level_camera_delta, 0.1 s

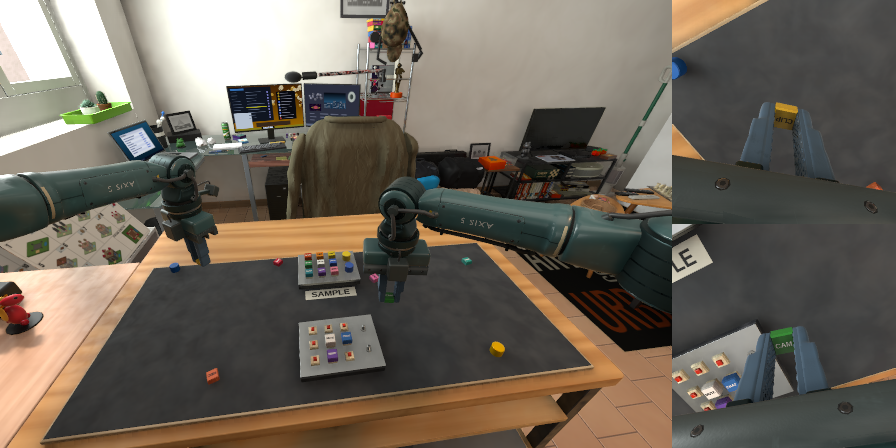R 105 407 384, 0 100 0, 100 0 -5, 18. L -308 399 486, -1 100 -1, 86 0 -51, 18. Base. Camera 497, 0 53 85, 100 0 0

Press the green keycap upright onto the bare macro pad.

R451491477500494500482 L500500500500500500482 B500500500
